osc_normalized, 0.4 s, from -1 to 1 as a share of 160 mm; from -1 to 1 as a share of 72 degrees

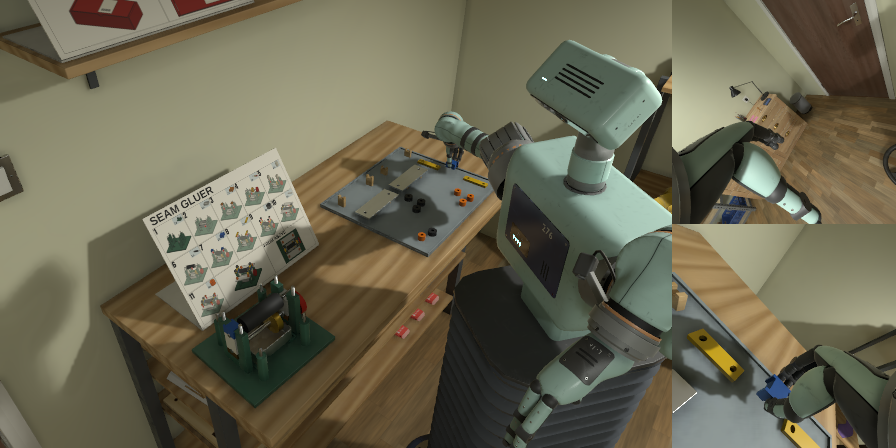R -128 -768 53, 1 -1 -100, -78 -63 0, 20, tips 13 22 105, 17 54 105, 4 54 105. L 316 390 476, 0 0 -100, -94 -34 0, 81, tips 13 10 103, 18 -89 104, 3 -90 105. Base. Camera 608 659 992, -18 -77 -61, -97 23 0

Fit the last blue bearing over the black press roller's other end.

[0.329, 0.201, 0.218, -0.003, 0.002, 0.173, 0.87, 0.000, 0.000, 0.000, 0.000, 0.000, 0.000, 0.000, 0.000, 0.000, 0.000, 0.000, 0.000, 0.000, 0.000, 0.000, -1.00, 0.000, 0.000, 0.000, 0.000, 0.000, 0.000, 0.000, 0.000, 0.000, 0.000, 0.000, 0.000]
